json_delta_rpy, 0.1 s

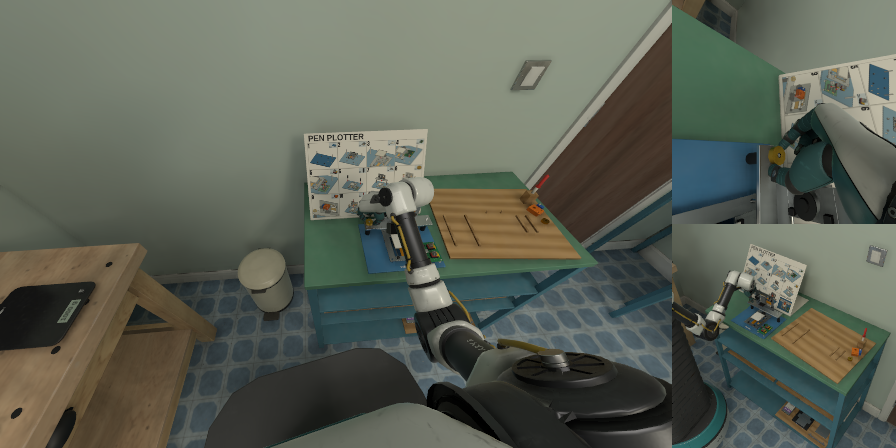R 540 -266 79, 19 -16 -97, 65 76 0, 12, tips 16 29 125, 15 66 126, 6 45 74, -10 41 66, -21 40 60. Base. Head -15 48. Camera 82 -25 655, 62 -17 -76, -26 -97 1

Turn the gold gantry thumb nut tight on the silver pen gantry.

{"arm": {"grip": 0.17, "thumb": {"thumb_x": -4.0, "thumb_y": 0.1, "thumb_z": 0.1}, "index": {"index_x": 3.8, "index_y": -0.4, "index_z": 0.0}}}
